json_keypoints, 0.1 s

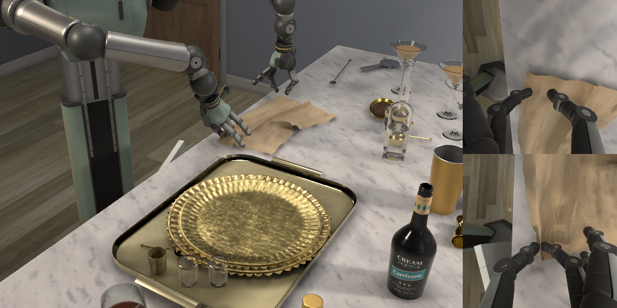R 402 279 29, -24 38 -89, 83 56 2, 0, tips 0 -9 146, 23 77 145, 0 9 147, -23 78 145. L 234 601 47, 0 0 -100, 87 50 0, 23, tips 0 21 145, 23 -103 129, 0 -20 146, -23 -102 130. Camera 1801 -417 861, -77 40 -50, 46 89 0
{"right": {"points": [430.8, 233.4, 135.7, 394.0, 273.8, 28.4, 410.5, 285.0, 28.8], "thumb": [0.0, -9.0, 146.0], "index": [23.0, 77.4, 145.4], "middle": [0.0, 8.6, 147.5], "ring": [-23.0, 77.5, 145.4]}, "left": {"points": [234.4, 601.1, 167.1, 253.1, 611.8, 47.1, 215.4, 590.3, 47.1], "thumb": [0.0, 21.3, 144.9], "index": [23.0, -102.6, 129.0], "middle": [0.0, -19.9, 146.5], "ring": [-23.0, -102.2, 129.5]}}

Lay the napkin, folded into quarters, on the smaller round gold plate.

{"right": {"points": [430.5, 233.2, 135.8, 393.7, 273.6, 28.5, 410.3, 284.8, 28.9], "thumb": [0.0, 4.3, 139.9], "index": [23.0, 77.3, 145.4], "middle": [0.0, -10.4, 138.5], "ring": [-23.0, 76.9, 145.3]}, "left": {"points": [233.3, 599.9, 165.2, 252.1, 610.3, 45.1, 214.2, 589.3, 45.2], "thumb": [0.0, 21.1, 145.0], "index": [23.0, -102.3, 129.2], "middle": [0.0, -19.4, 146.7], "ring": [-23.0, -102.2, 129.8]}}
